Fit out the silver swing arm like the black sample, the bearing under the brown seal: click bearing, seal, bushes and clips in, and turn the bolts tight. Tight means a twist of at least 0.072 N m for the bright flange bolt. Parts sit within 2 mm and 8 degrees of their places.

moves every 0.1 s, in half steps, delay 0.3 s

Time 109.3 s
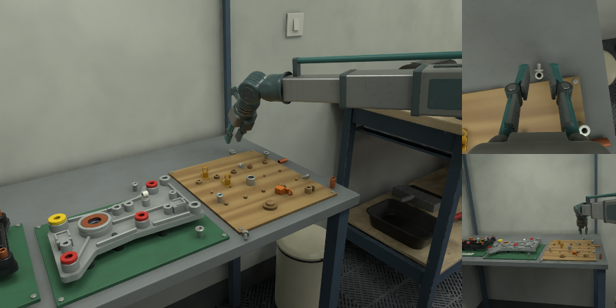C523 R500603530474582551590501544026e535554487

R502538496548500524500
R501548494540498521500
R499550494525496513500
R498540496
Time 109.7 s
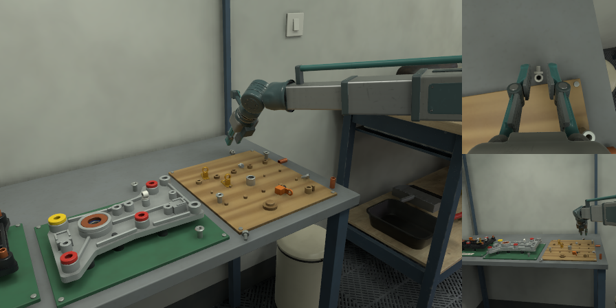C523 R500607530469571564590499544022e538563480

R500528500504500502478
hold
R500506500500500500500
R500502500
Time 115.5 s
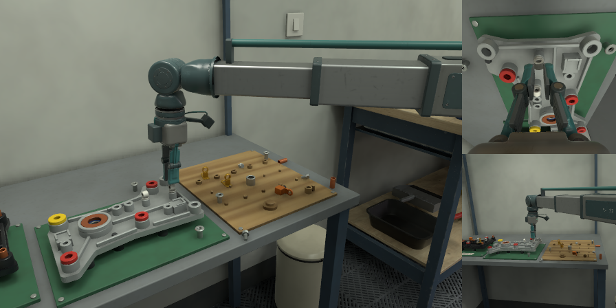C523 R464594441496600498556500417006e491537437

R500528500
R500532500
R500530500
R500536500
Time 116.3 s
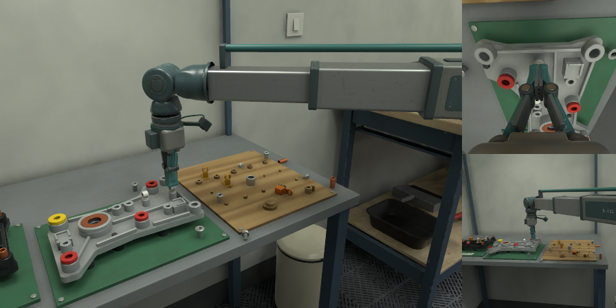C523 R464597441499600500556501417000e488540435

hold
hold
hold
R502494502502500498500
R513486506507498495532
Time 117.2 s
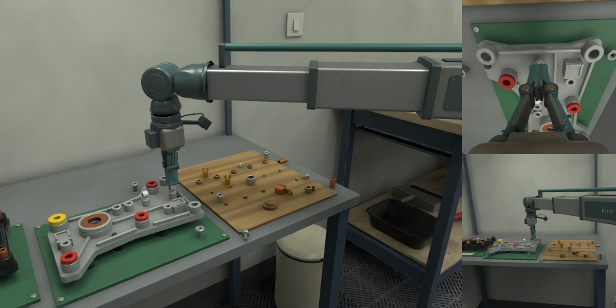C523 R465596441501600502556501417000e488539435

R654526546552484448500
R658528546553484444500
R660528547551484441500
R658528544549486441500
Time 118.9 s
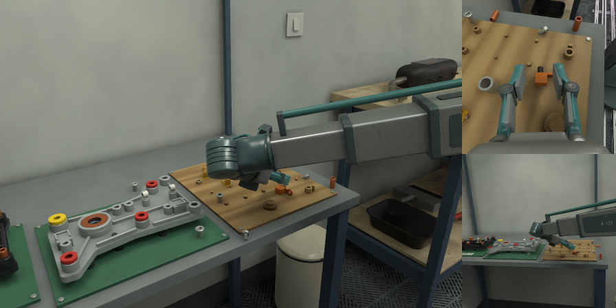C523 R527604459557550565575500434038e519570418

R504538498475508523500
R502544498478506520500
R502538500
R500524500
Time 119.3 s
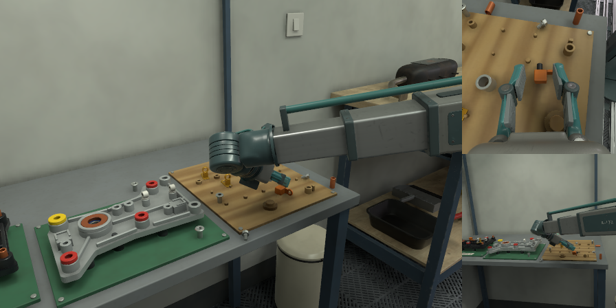C523 R527606458554558560574500433038e520568420

hold
hold
hold
R500500500500500500462
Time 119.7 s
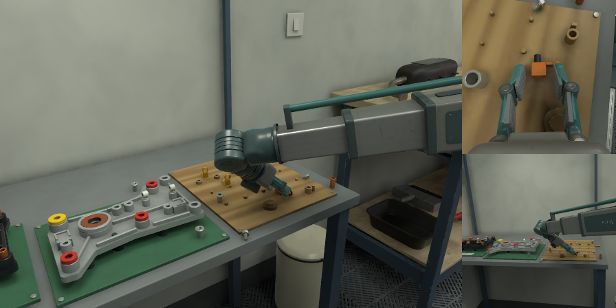C523 R528612458551567554573500431038e523568423

hold
hold
hold
hold
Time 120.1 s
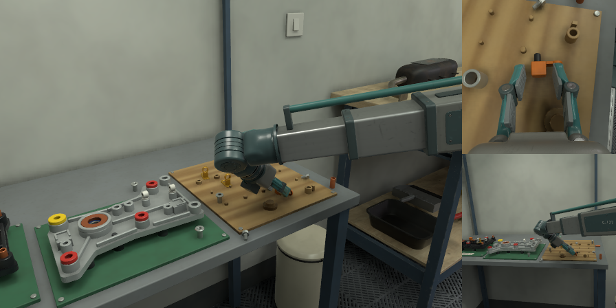C523 R528612458551567554573500431030e523569423

hold
hold
hold
hold
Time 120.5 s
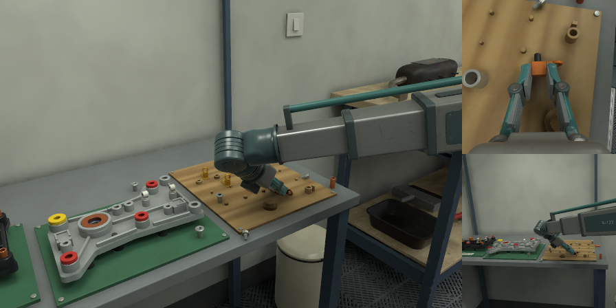C523 R528612458551567554573500431020e523569423

hold
R500486500
R494470497496500500500
R477444491486498500500
R451424484473494503500
R415422472455490505500
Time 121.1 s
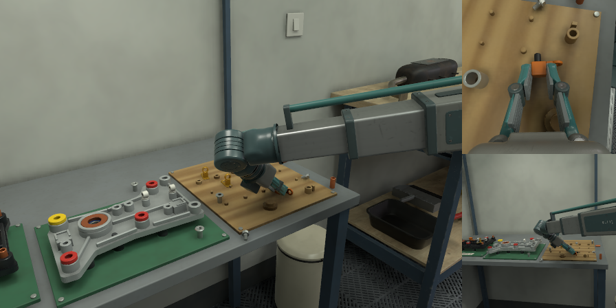C523 R528611458551567554573500431020e523568423

R384428460439484507500
R359446452426480510500
R347458446420476513500
R343466446418474517500
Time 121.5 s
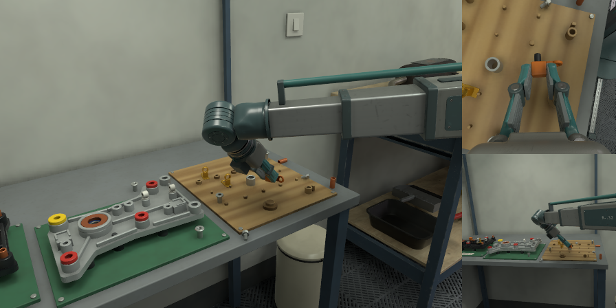C523 R519600455548576544575490435020e518556425

R341468444419474521500
R341470444419474525500
R341470444420474529500
R341470446422472533500
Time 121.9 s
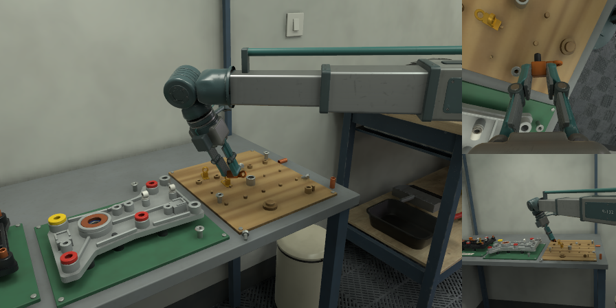C523 R494593447538592512584471454020e499541433

R339470445423472537500
R339474445423474541500
R341484446425476542500
R359512452435480541500
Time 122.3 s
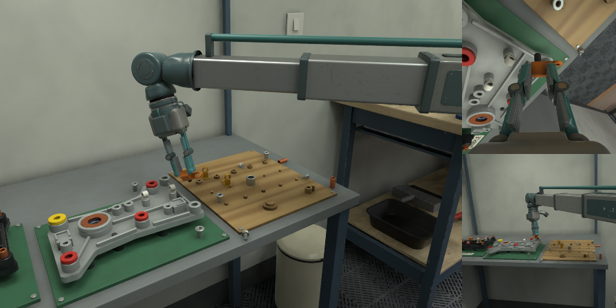C523 R468588438524594476594471481020e481535444

R382538458446484534500
R423554473465490524500
R457552485480496514500
R485538494
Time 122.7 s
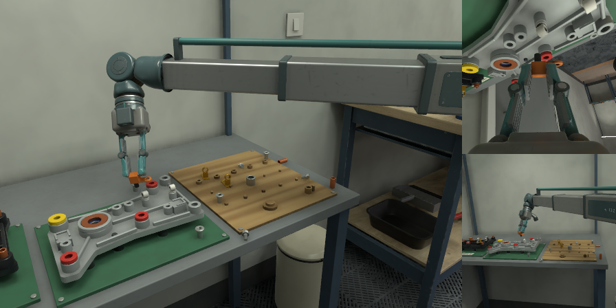C523 R441587429508580440600493504020e461541456

R496520498
hold
hold
hold
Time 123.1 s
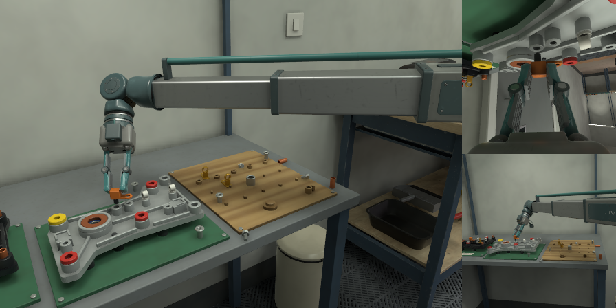C523 R436593427505575434600499507020e457549458

hold
R500506502498500500500
R500512502496500500500
R498520504
R498524502
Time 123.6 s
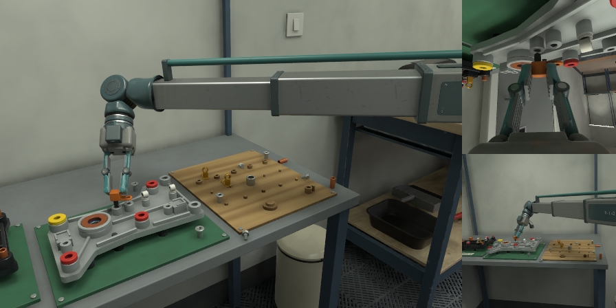C523 R436594427505575434600500506020e457550458

R500524500
R500520500
hold
R500506500
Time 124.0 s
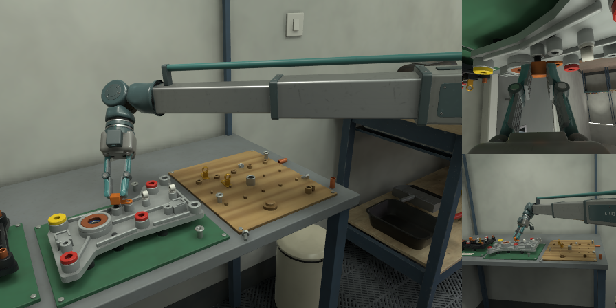C523 R436597427505573432600500506020e457554459

hold
hold
R500504500500500500511
hold
hold
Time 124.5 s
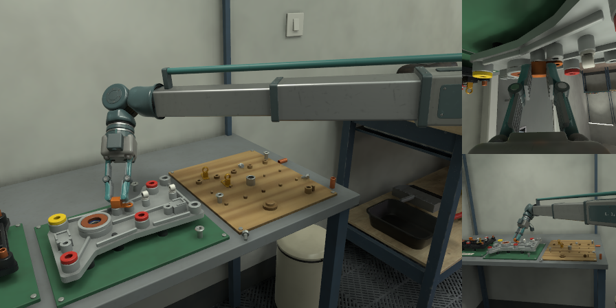C523 R436598427505573432600500506020e457555459

hold
R500492500
R500482500
R500472498510500501500
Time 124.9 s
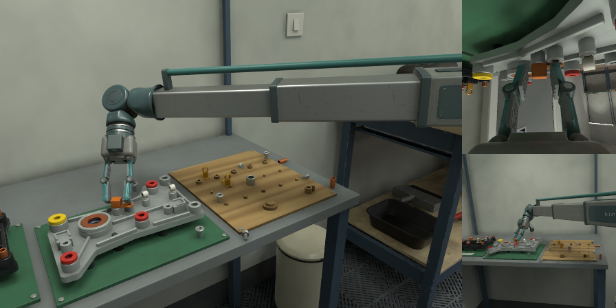C523 R436599427505573432600500507031e457555459

R500464496528500503500
R501468492552500504500
R501480488576500507500
R502492484590500506500
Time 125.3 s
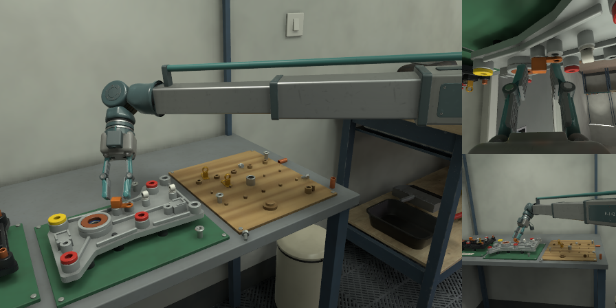C523 R436596427504575434600500506031e457553459

R502500486596500507500
R499510490582500507507
R499524494554498506500
R498532498528498503500
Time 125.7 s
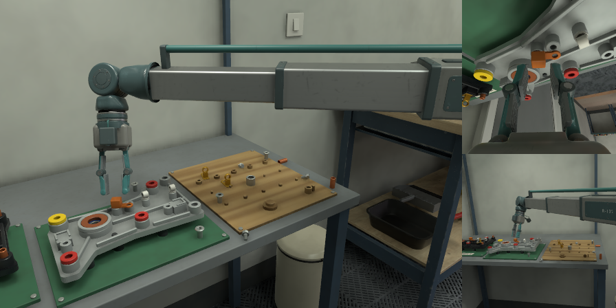C523 R436593425502595469600500506031e459540442

R500528500
R500518500504500500462
R500508498
hold
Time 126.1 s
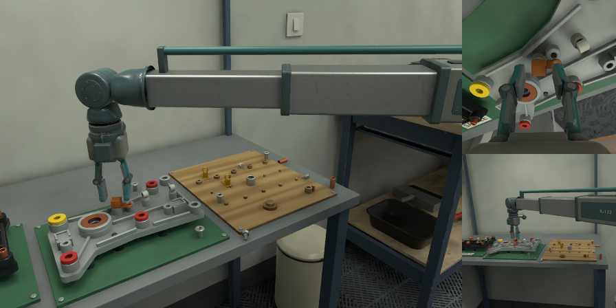C523 R436597425500600498600500507038e461539423

hold
hold
hold
hold
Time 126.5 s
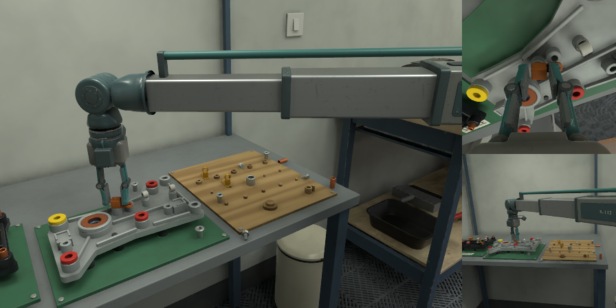C523 R436598424500600500600500507020e461541422

hold
hold
hold
R500500500500494500500
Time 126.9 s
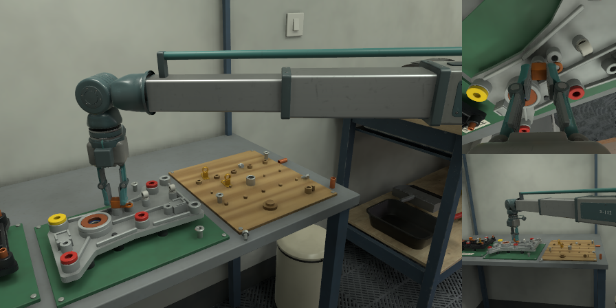C523 R436598424500600500600500507020e461541422

R500498500500486500500
R500498500500466500500
R500498500500446500500
R500500500500432500500
R500500500500430500500
R500502500500444500500
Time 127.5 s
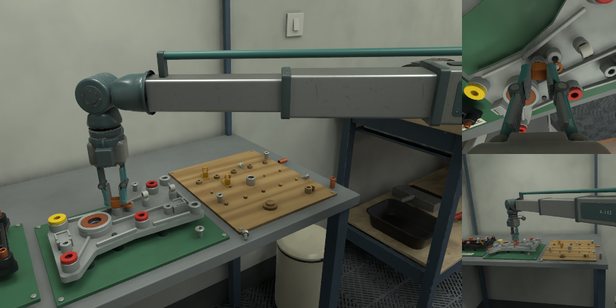C523 R436598424500600500598500518020e461541422

R500502500500464500500
R500502500500482500500
R500502500
hold
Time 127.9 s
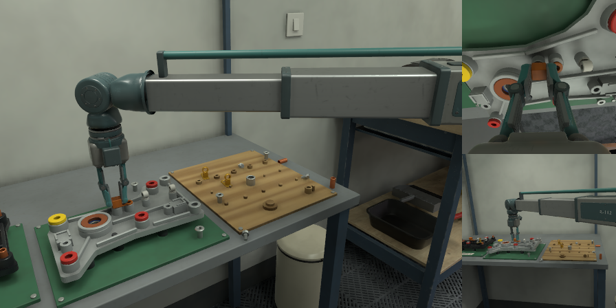C523 R436598424500600500587500549020e461541422

hold
R500502500500500500511
hold
hold
hold
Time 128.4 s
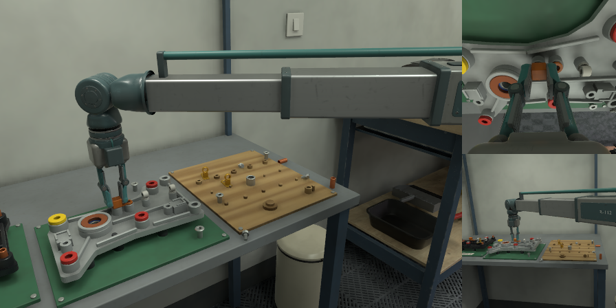C523 R436598424500600500583500556020e461541422

R500498500500500500506
R500486500
R500470502
R499440508
